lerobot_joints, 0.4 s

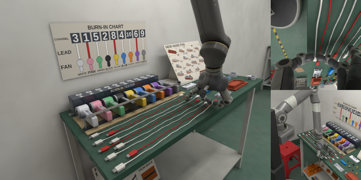R joints 13 61 -24 129 0 -17 7, 328 -315 22, -2 -36 -93, 93 -36 11, 5, tips 0 -17 158, 30 107 169, 0 11 160, -30 107 170. Torso joints 905. Base. Camera 325 423 341, 45 -83 -33, -89 -45 -7
{"j1.pos": 12.6, "j2.pos": 60.5, "j3.pos": -24.0, "j4.pos": 128.9, "j5.pos": -0.2, "j6.pos": -16.9, "j7.pos": 7.2, "grip.pos": 3, "thumb_x.pos": 0.0, "thumb_y.pos": -17.2, "thumb_z.pos": 157.7, "index_x.pos": 30.3, "index_y.pos": 107.3, "index_z.pos": 169.2, "middle_x.pos": 0.0, "middle_y.pos": 11.2, "middle_z.pos": 159.8, "ring_x.pos": -30.3, "ring_y.pos": 106.9, "ring_z.pos": 169.5, "t1.pos": 904.9, "forward.pos": 0.0, "left.pos": 0.0, "turn_left.pos": 0.0}

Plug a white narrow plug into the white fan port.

{"j1.pos": 12.5, "j2.pos": 59.3, "j3.pos": -24.3, "j4.pos": 129.5, "j5.pos": -0.6, "j6.pos": -16.2, "j7.pos": 6.9, "grip.pos": 0, "thumb_x.pos": 0.0, "thumb_y.pos": -15.6, "thumb_z.pos": 157.1, "index_x.pos": 30.3, "index_y.pos": 109.0, "index_z.pos": 168.4, "middle_x.pos": 0.0, "middle_y.pos": 8.1, "middle_z.pos": 158.4, "ring_x.pos": -30.3, "ring_y.pos": 108.3, "ring_z.pos": 168.6, "t1.pos": 905.0, "forward.pos": -0.1, "left.pos": 0.0, "turn_left.pos": 0.0}
